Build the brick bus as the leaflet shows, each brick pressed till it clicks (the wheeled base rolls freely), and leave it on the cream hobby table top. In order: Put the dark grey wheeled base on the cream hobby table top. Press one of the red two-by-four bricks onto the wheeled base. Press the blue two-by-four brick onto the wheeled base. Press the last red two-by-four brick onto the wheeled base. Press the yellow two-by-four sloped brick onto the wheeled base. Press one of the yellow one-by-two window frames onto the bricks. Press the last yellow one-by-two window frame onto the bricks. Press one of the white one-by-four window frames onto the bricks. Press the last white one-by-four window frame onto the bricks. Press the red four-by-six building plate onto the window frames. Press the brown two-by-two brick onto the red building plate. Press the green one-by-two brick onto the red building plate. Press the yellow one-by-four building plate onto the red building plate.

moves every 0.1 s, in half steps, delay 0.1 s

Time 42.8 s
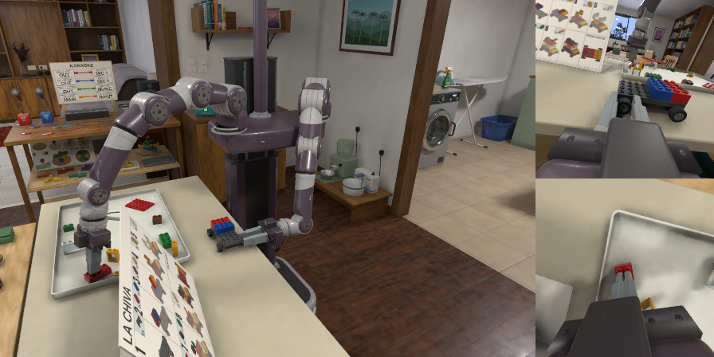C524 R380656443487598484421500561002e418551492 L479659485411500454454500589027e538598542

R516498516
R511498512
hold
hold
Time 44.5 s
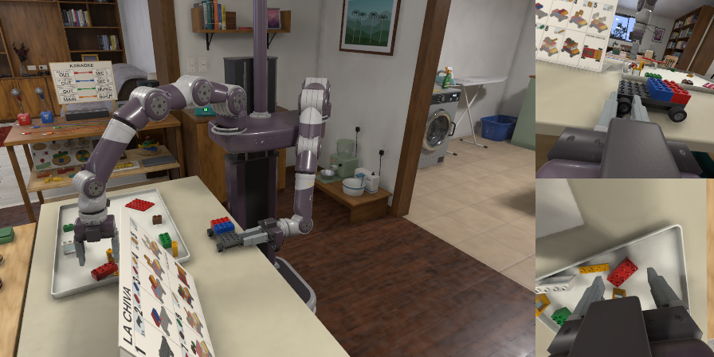C524 R383650446497600495410495456077e418549491 L479659485411500454454500589027e538598542

R513494508509424496500
R513496508508442497500
R506496506503470498500
R502496503
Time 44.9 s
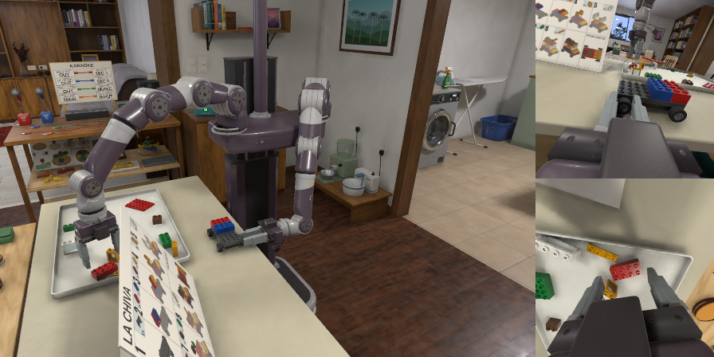C524 R385649447500600500435500424077e418549491 L479659485411500454454500589027e538598542

hold
hold
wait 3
R501498504
hold
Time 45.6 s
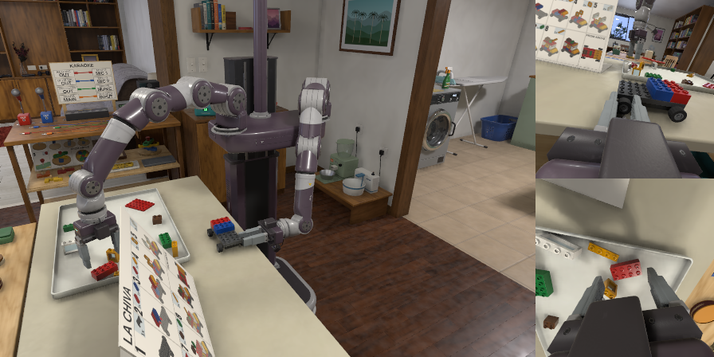C524 R385649447500600500435500424077e418549491 L479659485411500454454500589027e538598542

hold
hold
R499510503500496500500
R499524503500492500500
R499538503
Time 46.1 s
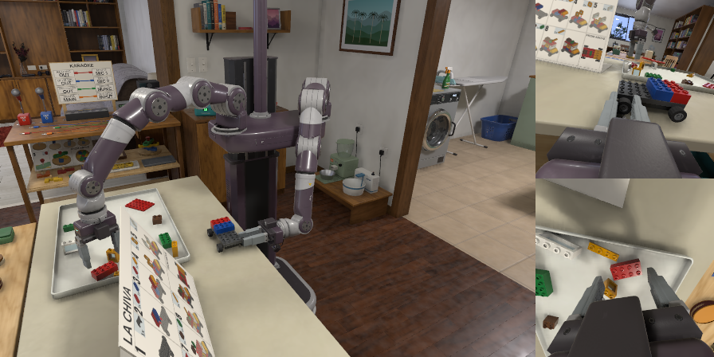C524 R385650447500600500436500423077e418550491 L479659485411500454454500589027e538598542

R499542503
R501536504
R502526503
R501514502
